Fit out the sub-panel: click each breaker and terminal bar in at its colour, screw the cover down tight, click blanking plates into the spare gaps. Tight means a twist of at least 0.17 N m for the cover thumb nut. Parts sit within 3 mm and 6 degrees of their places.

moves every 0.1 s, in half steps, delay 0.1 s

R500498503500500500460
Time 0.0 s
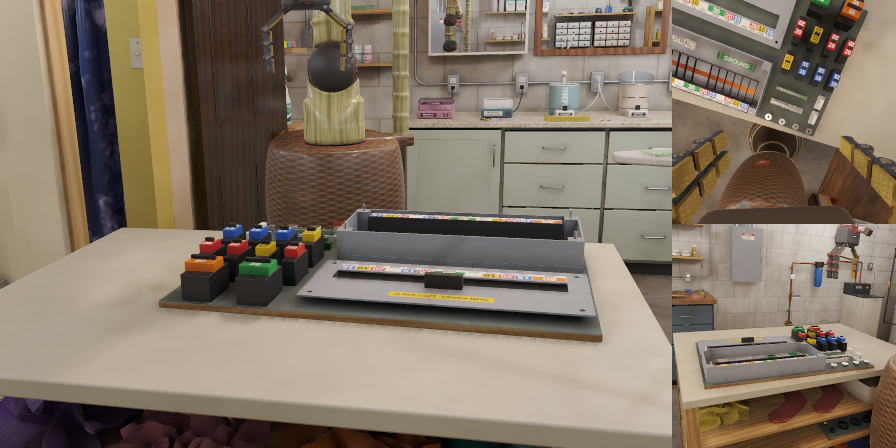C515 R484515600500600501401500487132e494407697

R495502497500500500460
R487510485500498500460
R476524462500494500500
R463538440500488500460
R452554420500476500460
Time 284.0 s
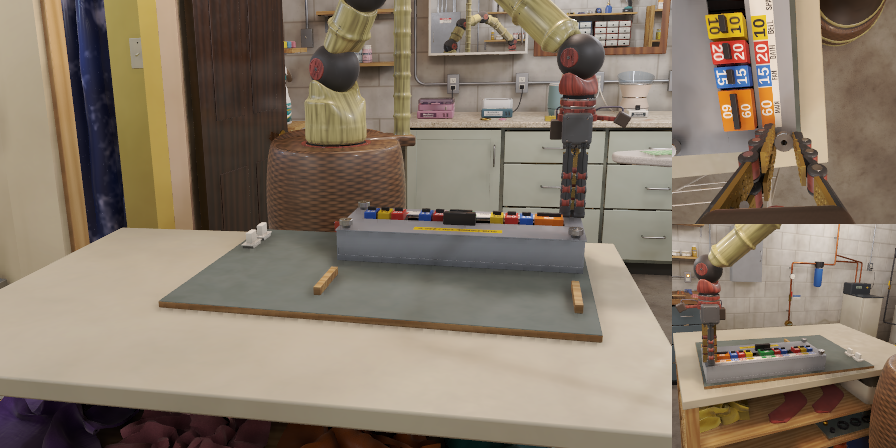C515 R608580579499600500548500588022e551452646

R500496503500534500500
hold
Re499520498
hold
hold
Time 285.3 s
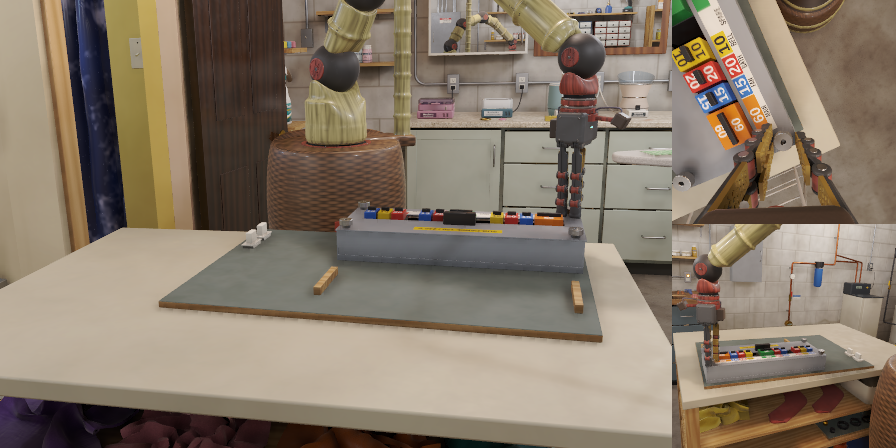C515 R609580579500600500552500585029e550452646

R497496503500374500500
R497496503500374500500
R498496501500372500500
R496496501500372500500
R496496501500372500500
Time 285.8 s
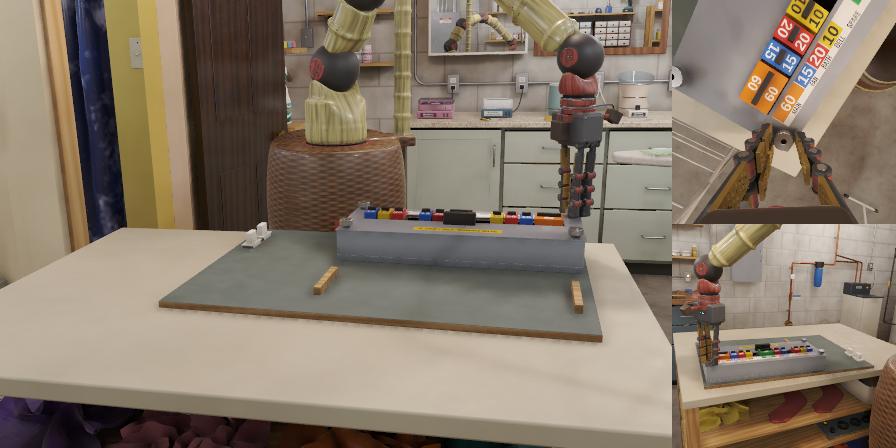C515 R609580579500600501448499585029e550452646

R496496501500374500500
R497496503499374498500
R498496501499372498500
R498496501500372500500
R497496500498372501500
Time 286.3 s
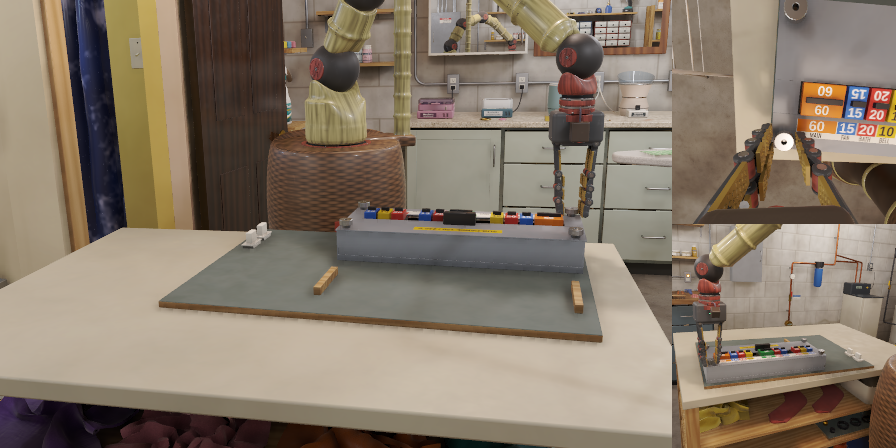C515 R608580579500600501400500493029e550452646

R498498501498372501500
R497496503500372500500
R498496501500372500500
R498496501499374498500
R498496501499374498500
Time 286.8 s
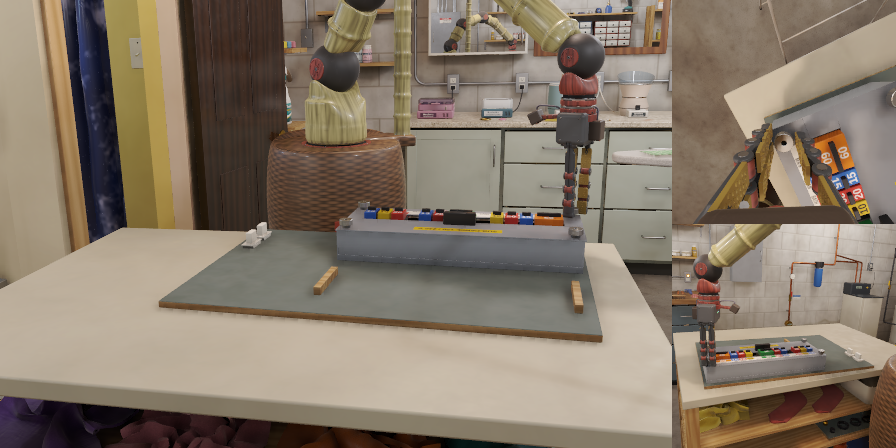C515 R608580579500600501452500413029e551452646

R498494501500372500500
R498494501498372501500
R498496504498372501500
R498496504499372498500
R497496503500372500500
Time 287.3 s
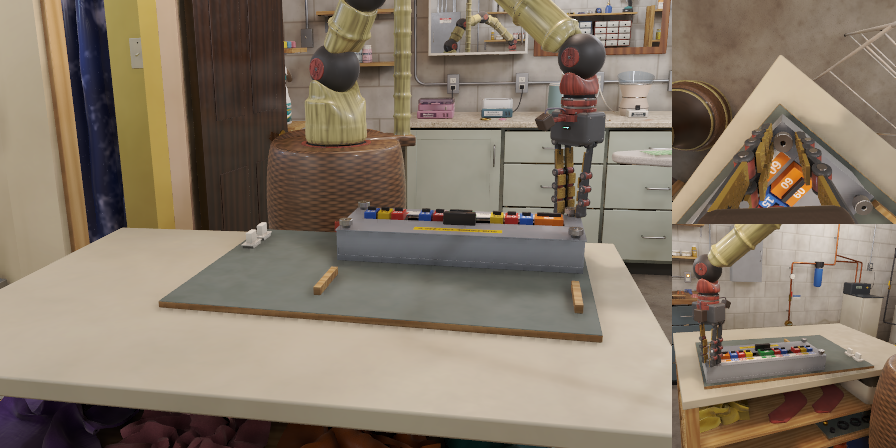C515 R609580579500600500565501424029e551452646

R498496501500372500500
R498496501500372500500
R500496503499374498500
R497496503499380498489
R497496503500416500500
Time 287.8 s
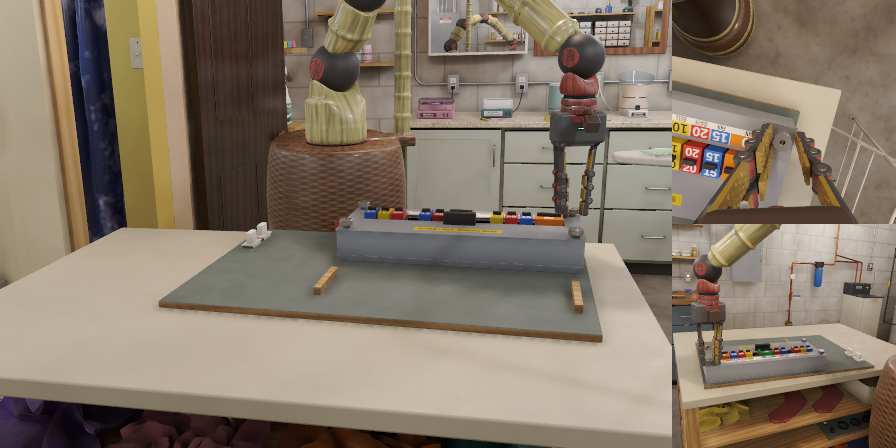C515 R609580579500600500598500521029e551452646

R497496503500458500500
R498496501500492500500
R497496503499514498500
R497494503500556500500
R500494503500598500500
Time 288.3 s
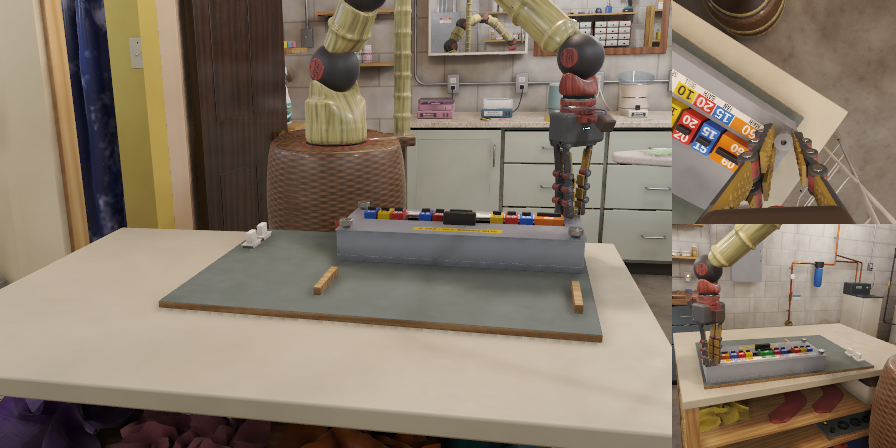C515 R608580579500600500597500525022e551452646

R500494503500622500500
R500494503500628500494
R500496503502630499500
R500496503502630499500
R500496503502630499500
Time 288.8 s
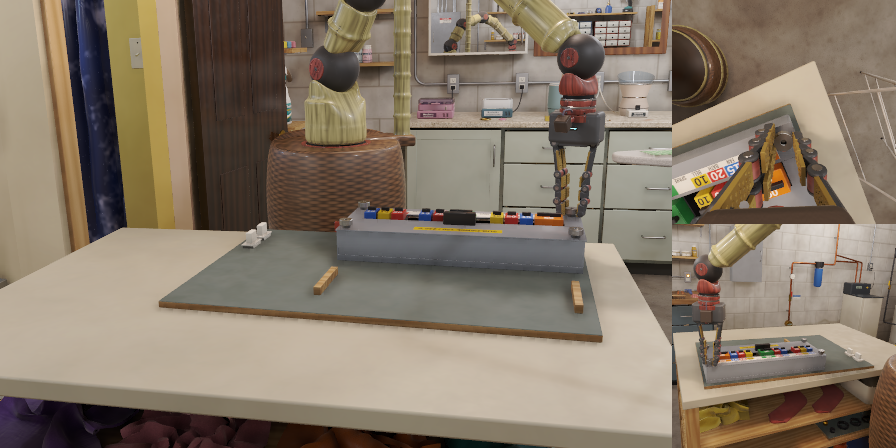C515 R608580579499600500568501427022e551452646

R500496503500630500500
R500496503500628500500
R500496503500628497500
R500496503500630497500
R500496503500630497500
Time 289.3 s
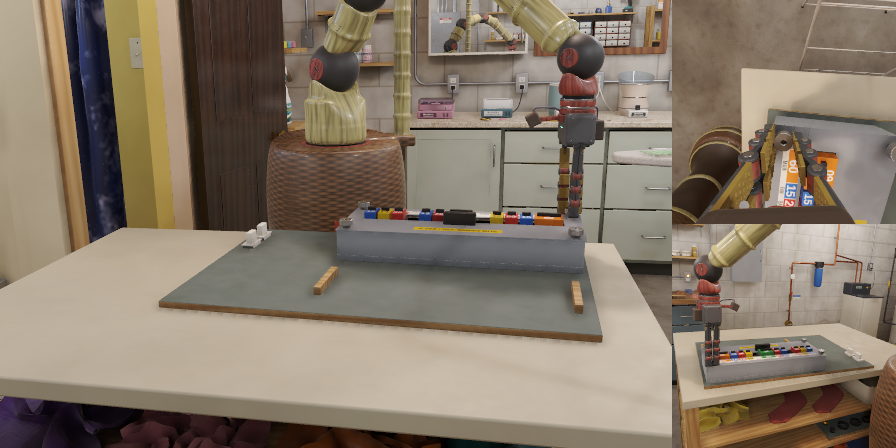C515 R608580579500600500466500406022e551452646

R500496503502628499500
R500496503502628499500
R500496503502630499500
R500496503500630500500
R500496503500630500500
